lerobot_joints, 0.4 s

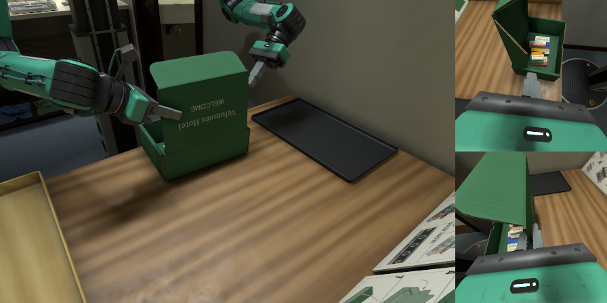R joints 16 12 -20 89 72 -77 -75, 554 -34 946, 4 86 -51, 100 0 8, 8. L joints 3 34 -9 102 77 -78 -80, 496 239 936, 13 -72 -68, -99 -3 -16, 0. Torso joints 822. Base. Camera 1086 -278 1279, -64 48 -61, 58 81 4
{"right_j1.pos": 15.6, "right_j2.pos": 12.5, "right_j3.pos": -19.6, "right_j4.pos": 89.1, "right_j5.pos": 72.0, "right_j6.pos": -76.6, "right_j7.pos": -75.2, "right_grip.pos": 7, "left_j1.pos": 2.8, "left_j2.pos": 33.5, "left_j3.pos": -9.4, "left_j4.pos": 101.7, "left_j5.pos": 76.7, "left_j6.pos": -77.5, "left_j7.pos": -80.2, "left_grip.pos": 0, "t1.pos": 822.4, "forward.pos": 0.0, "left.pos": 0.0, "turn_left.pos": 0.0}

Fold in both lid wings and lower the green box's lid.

{"right_j1.pos": 15.3, "right_j2.pos": 12.5, "right_j3.pos": -19.5, "right_j4.pos": 89.5, "right_j5.pos": 72.1, "right_j6.pos": -76.6, "right_j7.pos": -75.1, "right_grip.pos": 0, "left_j1.pos": 11.9, "left_j2.pos": 30.5, "left_j3.pos": -11.2, "left_j4.pos": 88.1, "left_j5.pos": 87.1, "left_j6.pos": -84.4, "left_j7.pos": -85.9, "left_grip.pos": 0, "t1.pos": 822.6, "forward.pos": 0.1, "left.pos": 0.1, "turn_left.pos": 0.0}
